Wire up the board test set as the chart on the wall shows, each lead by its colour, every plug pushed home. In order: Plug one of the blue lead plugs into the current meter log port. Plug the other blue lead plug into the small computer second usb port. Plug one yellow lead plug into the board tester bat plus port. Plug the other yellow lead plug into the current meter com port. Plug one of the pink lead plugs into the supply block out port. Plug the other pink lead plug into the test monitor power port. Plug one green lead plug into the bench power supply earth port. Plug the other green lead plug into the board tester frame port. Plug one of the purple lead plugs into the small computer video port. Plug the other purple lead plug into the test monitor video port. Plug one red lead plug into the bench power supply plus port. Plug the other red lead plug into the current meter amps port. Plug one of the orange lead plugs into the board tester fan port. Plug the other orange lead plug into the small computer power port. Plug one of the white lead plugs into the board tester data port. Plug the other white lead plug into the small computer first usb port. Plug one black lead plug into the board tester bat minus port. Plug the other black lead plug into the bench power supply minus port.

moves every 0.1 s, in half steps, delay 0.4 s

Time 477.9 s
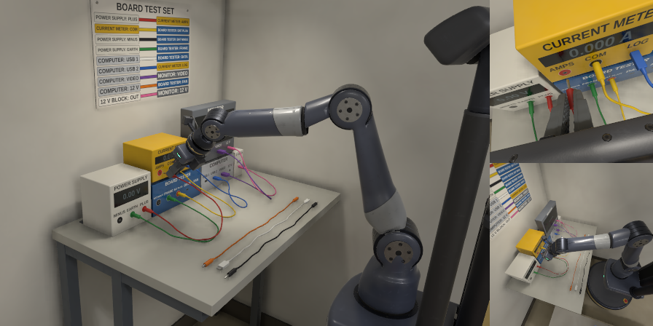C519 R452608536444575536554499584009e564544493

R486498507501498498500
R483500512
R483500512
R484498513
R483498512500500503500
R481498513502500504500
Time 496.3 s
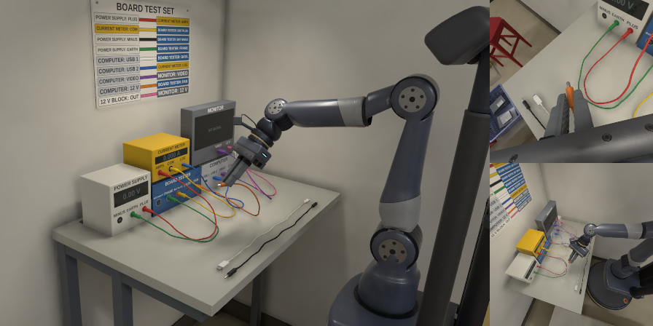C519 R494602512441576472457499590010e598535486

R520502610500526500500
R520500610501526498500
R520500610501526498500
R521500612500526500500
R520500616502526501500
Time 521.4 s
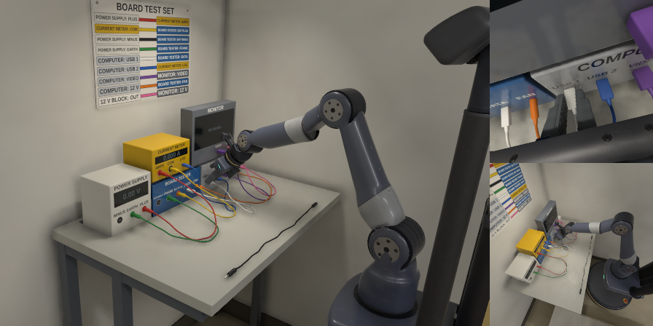C519 R477632587444574536553499585015e565549516

R508492496
R520484488
R539468478500502500500
R558452468500508500500
R566440464500518500500
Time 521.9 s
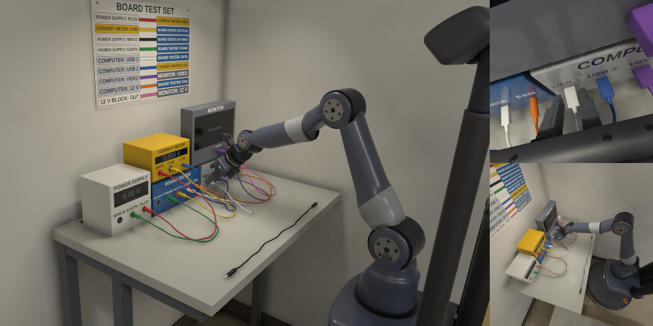C519 R477632587444575536553499585023e565549516

R562434466500528500500
R561432470500534500497
R563434472500538500500
R565442476500538500500
R569448480500538500500
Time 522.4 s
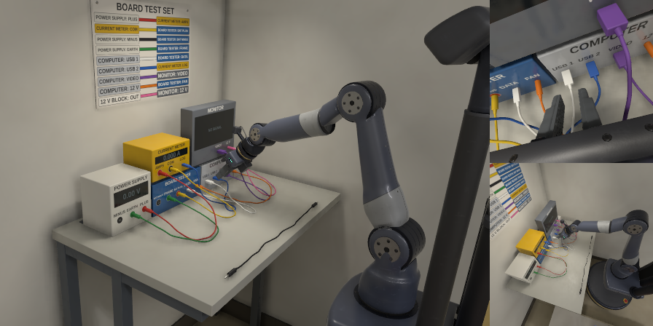C519 R490621579447574541561499579023e579540503

R574462483500538500500
R583472488500538500500
R593484492500540500497
R596494494498538499497
R595500496498538499500
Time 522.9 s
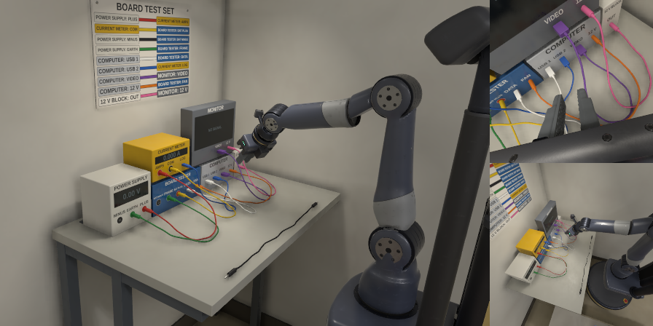C519 R507605572464574557584500554020e594535490

R595500498500538500500
R595500498500538500500
R595502498498538499500
R589512499500538497500
R576526496501538498500
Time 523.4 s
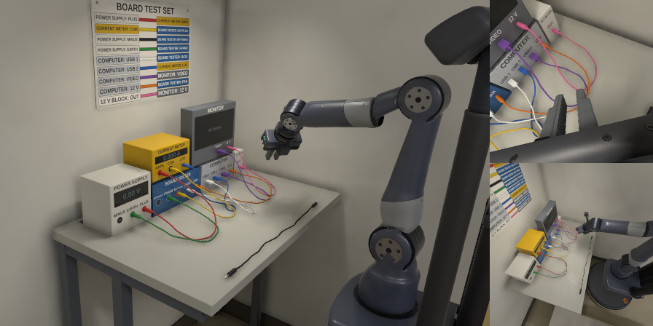C519 R530602570484574565597500524017e603535483

R565542497500540500500
R551556498500538500500
R538572498498538499500
R528584497498538499500
R521584497500534500500
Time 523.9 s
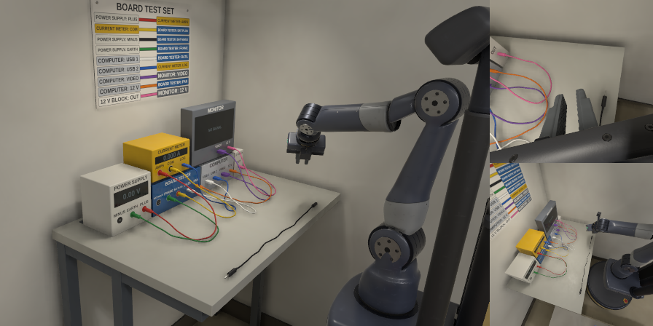C519 R556606569510574567599500485017e609535478

R515572497500526500500
R513554500500518500500
R507542504
R505528504
R502512501
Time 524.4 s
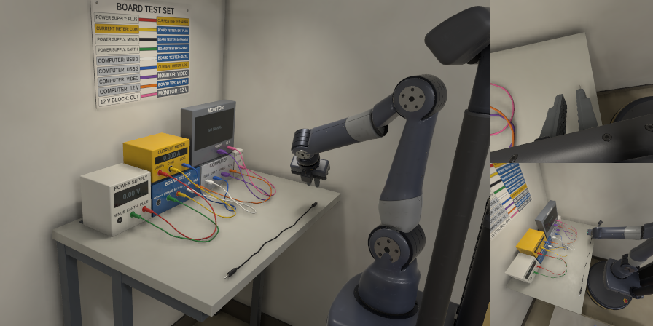C519 R564626568532574559588500453017e597535488

hold
hold
hold
hold
hold
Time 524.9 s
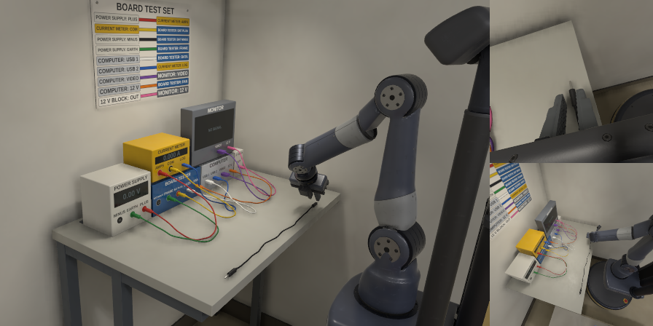C519 R566635569535574558586500448017e592536492

hold
R500500503
hold
R500500500
hold
R502502501
R505514507499502502500
R507526511499504502500
R505530509500504500500
R503528503500502500500
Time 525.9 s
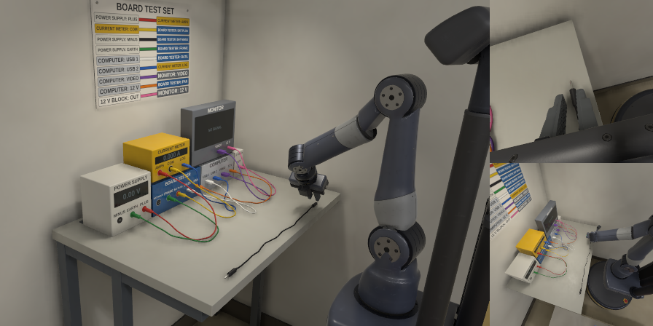C519 R566635569535574558586500448017e592536493

R502516501
R500506500
hold
R501500498500500500483
hold
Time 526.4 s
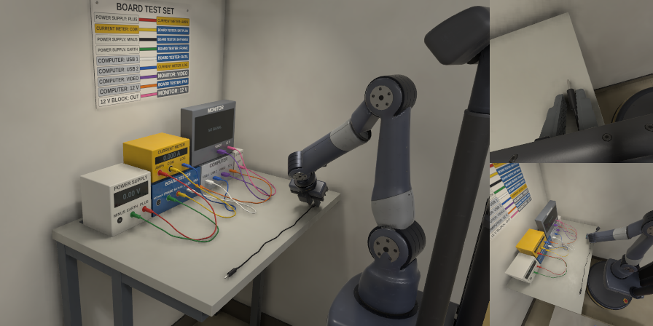C519 R567641571536574556584500446017e588537497

hold
hold
hold
hold
R500482500
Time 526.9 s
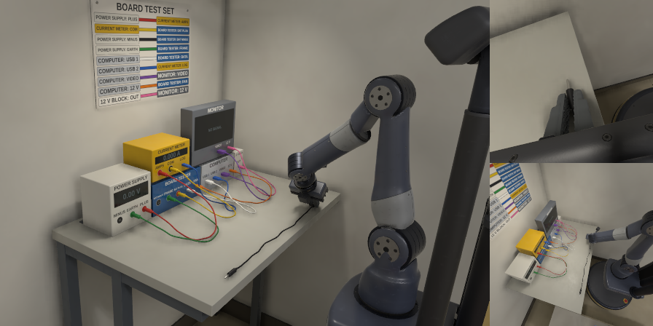C519 R567641571536574557584500446010e588537497

R497462500500498500500
R490432497500488500500
R482410493500480500500
R479398491500474500500
R473398488500472500500
R460406482500470500500
R442414473500466500500
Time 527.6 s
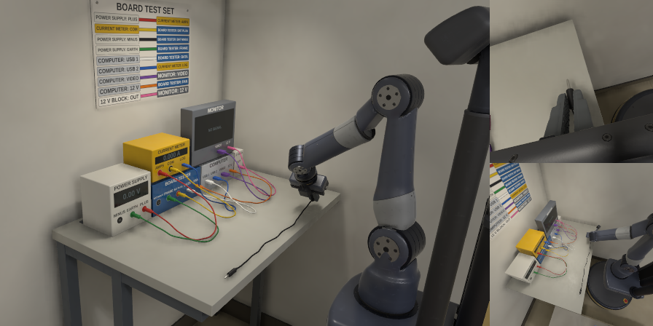C519 R566633570534574558586500450009e593536492

R423438464500464500500
R411462460500466500500
R402482458500468500500
R399494455500470500500
R398500454500470500500
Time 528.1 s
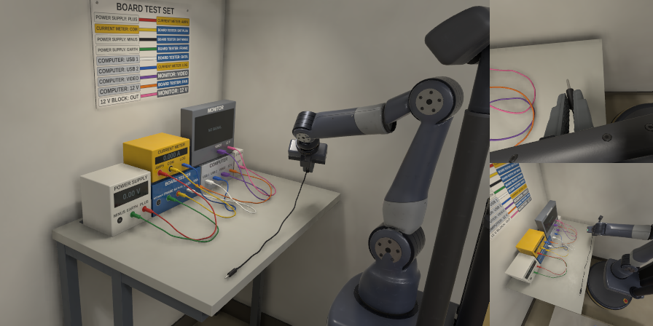C519 R554605565515574565598500478009e609535479

R399502455499470502500
R396502453499470502500
R398502451499470502500
R399502452500470500500
R399502455500470500500
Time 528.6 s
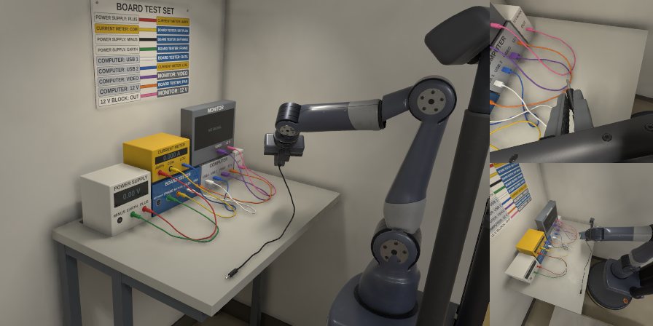C519 R527602553496574567600499508009e603535483

R398502454499470502500
R398500454500470503500
R399498452502470501500
R401500454500470500500
R398504454499468502500
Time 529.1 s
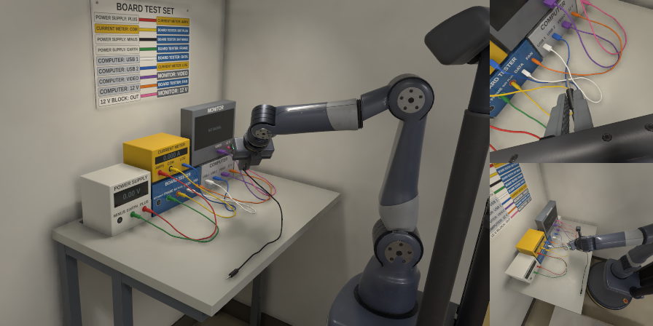C519 R499602540478574563594499534009e590536486

R401512456499466502500
R411534463499464502500
R427558473499464502500
R452580489500468503500
R473594504502470501500
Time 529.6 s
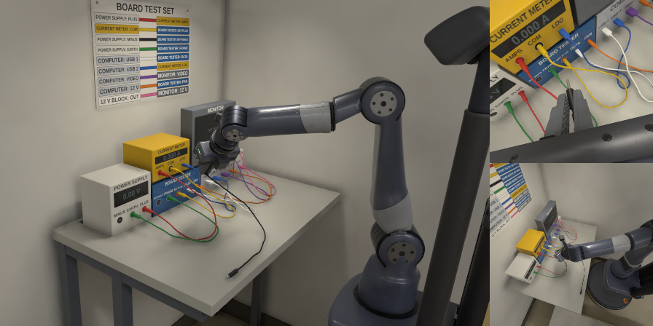C519 R471603527461574554580499560009e574540486

R484588516500476500500
R487566525500482500500
R488546537500490500500
R487528541
R485516540
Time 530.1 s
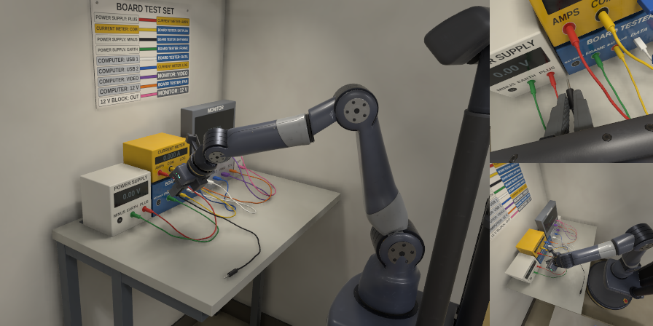C519 R456620523447574541560499580009e564543488

R489508532
R495504519
hold
R502498501
hold
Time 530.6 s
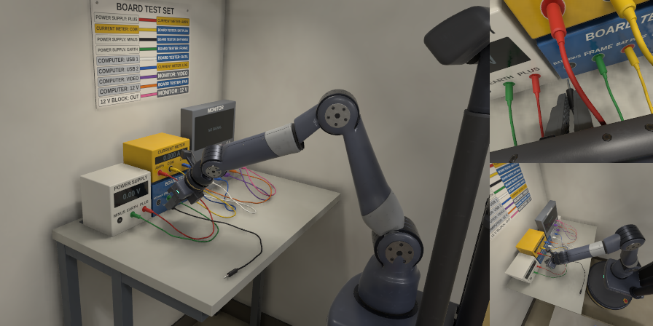C519 R451632533444574537553499585009e556548494

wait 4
R503498500
hold
hold
hold
R495498506
R487498510497498500500
R484500510
R484498510500500503500
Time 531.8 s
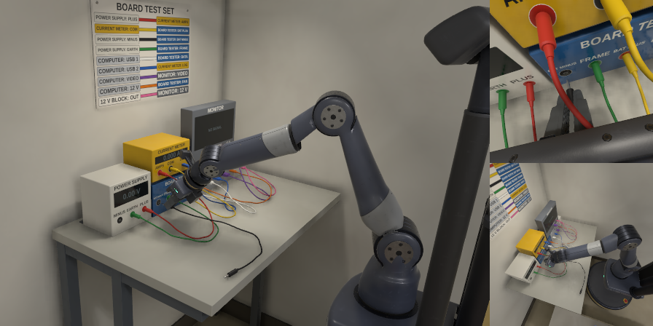C519 R451632534444574537554499584009e556549494

R483498512
R481498513502500501500
R481498513
R481498513
R483500512502500504500
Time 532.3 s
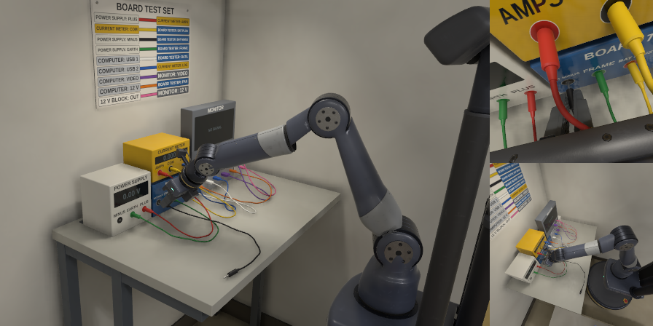C519 R446632537443574536553500585009e553551496

R488498508
R497498503502500501500
R504498498500500500500
R505498497
hold
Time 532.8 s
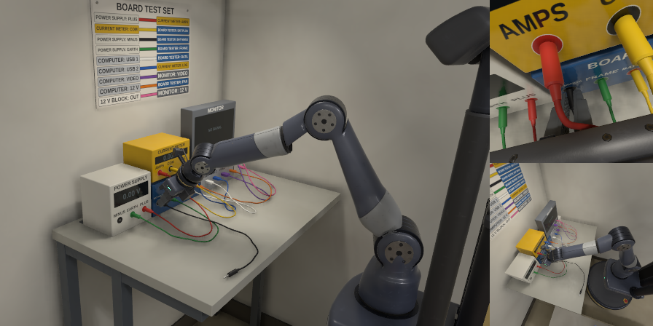C519 R445632538443574536553499585009e551552497

hold
R506498499498500499510
R506498499498500499508
hold
hold
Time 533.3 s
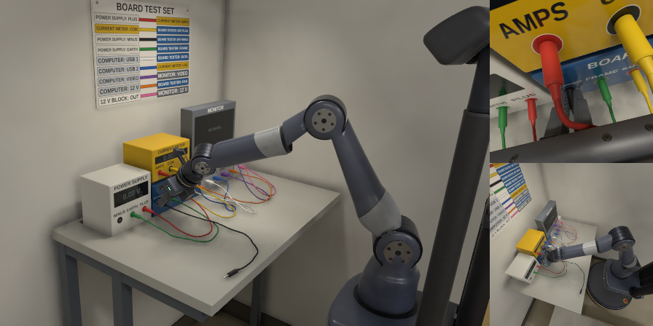C519 R445632538443574536553499585009e551552496

R508494494
R517484483
R531468469500496500500
R548452452500492500500
R559436448500484500500
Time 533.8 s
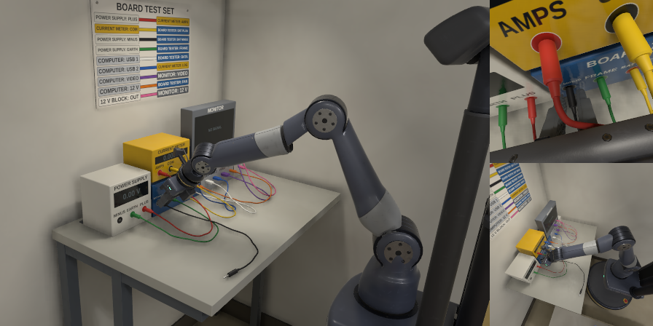C519 R445632537444575536553499585017e552551496

R562428450500472500500
R558428455500466500500
R558428455500462500500
R557438451500462500500
R559446442499462502500
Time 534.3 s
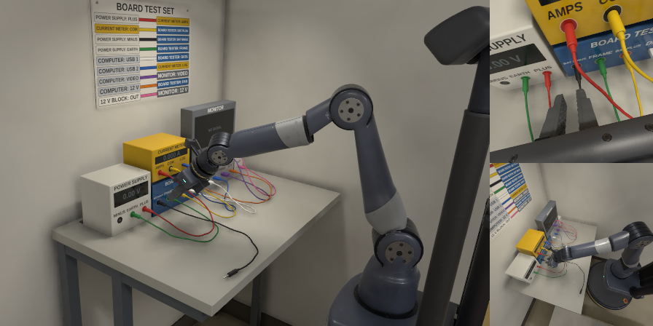C519 R458619525440575529542499591017e569542491

R558462434498462499500
R560476425500460500500
R558490418500462500500
R557496412500462500500
R557498410498462499500
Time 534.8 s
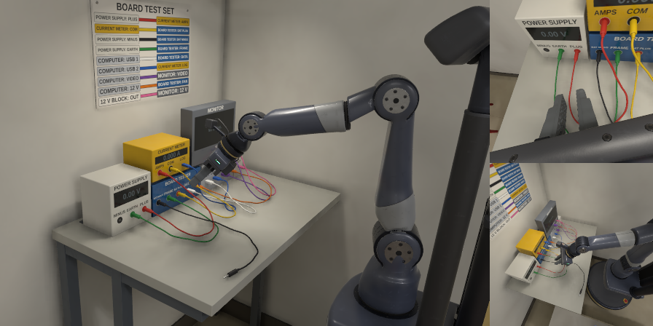C519 R472604512433574509512499599017e587536487

R559500411498462499500
R555506416500462500500
R553518421500460500500
R544536435498460499500
R533554452498462499500
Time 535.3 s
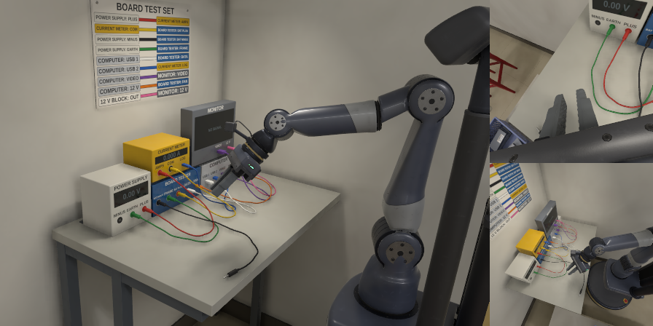C519 R489602486435574483473499596017e606535483

R526572462500462500500
R520586473500462500500
R515588482500466500500
R510578488500472500500
R506558492500482500500
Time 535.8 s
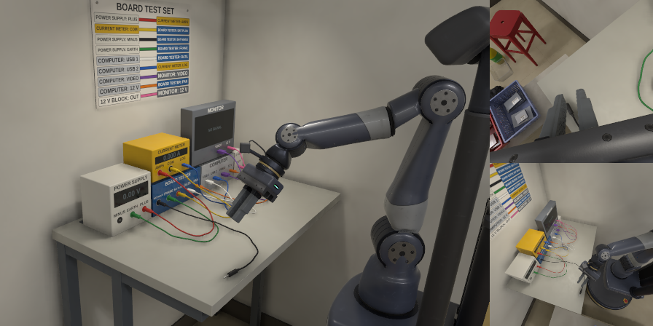C519 R499614470446574461441499580017e607535483

R501544493
R499528494
hold
R502502501
hold
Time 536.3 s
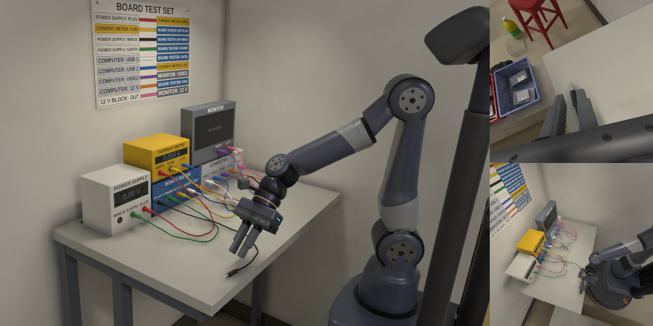C519 R501633466455574450425499566017e592535485

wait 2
R497512495
R492526491500502500500
R494532492
R500528497
R500518500
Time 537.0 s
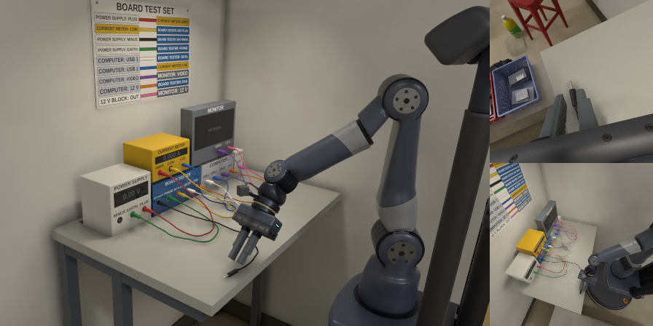C519 R501635466455574450425499566017e591536485

hold
hold
R502498501500500500483
hold
hold
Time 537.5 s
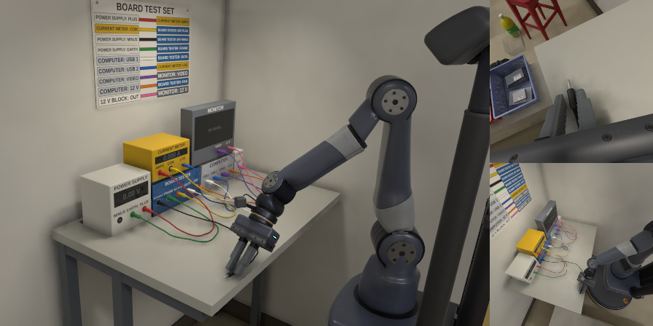C519 R500642464455574451426499567017e584537485

hold
hold
hold
R500482500
R499462502500502500500
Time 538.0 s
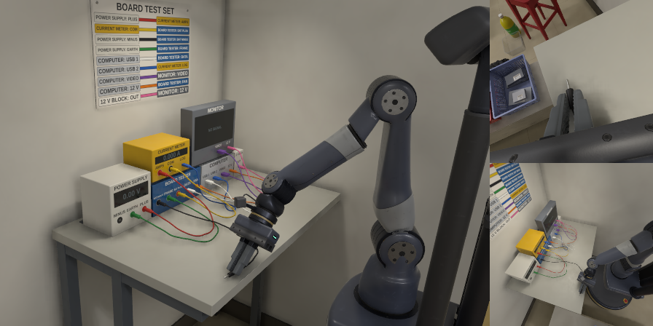C519 R500641464455575451426499567010e584537485

R493438505500512500500
R485418508500524500500
R481406510500532500500
R478402513500534500500
R473408517499536502500
R466420519499538502500
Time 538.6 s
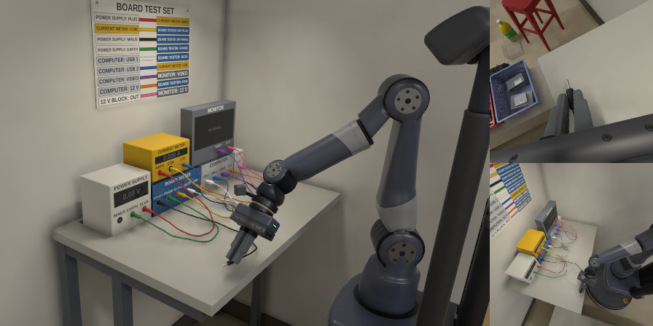C519 R498629465451575455432499573010e595535484

R454436524500538500500
R439450533498536499500
R424470541497536500500
R415486546499538502500
R409496549502538501500
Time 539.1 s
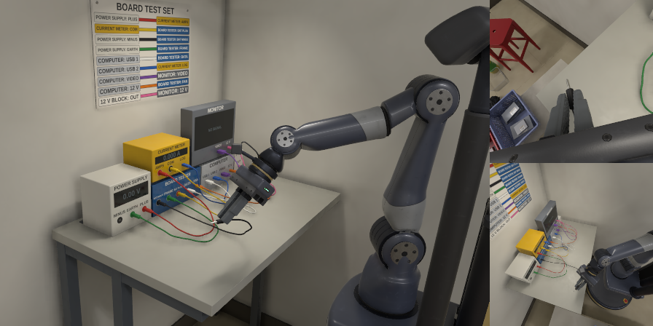C519 R491608469439574472457499590010e606535483

R407498550502536501500
R407500550499536502500
R411502548499536502500
R419512544500536500500
R427526541500538500500
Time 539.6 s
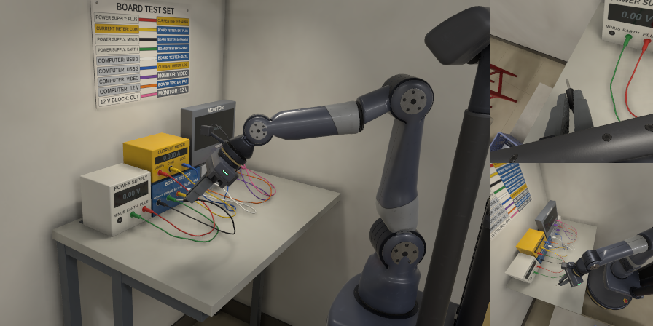C519 R469602481434574494490499599010e592535483

R439548533502538501500
R454566524502536501500
R467584517499536502500
R476590516499536502500
R478574513500528500500
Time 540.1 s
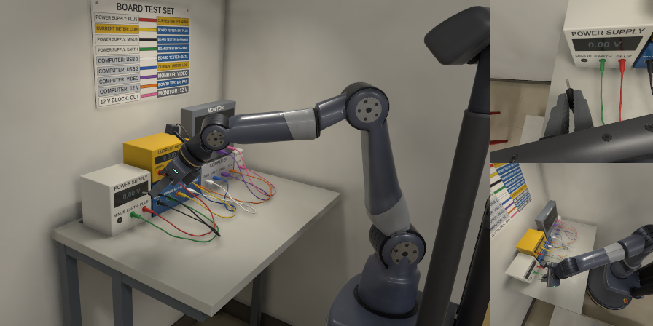C519 R445608494436574519527499596010e565543483

R480548515500518500500
R475532518
R472522521
R473514519
R477508515
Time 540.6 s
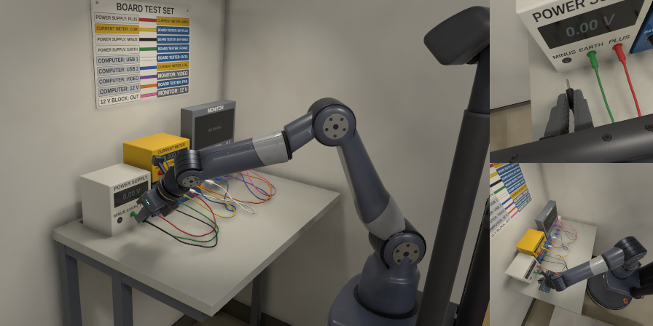C519 R437628498443574536552499585010e549552480

R487504510
hold
hold
hold
R493498505502502501500
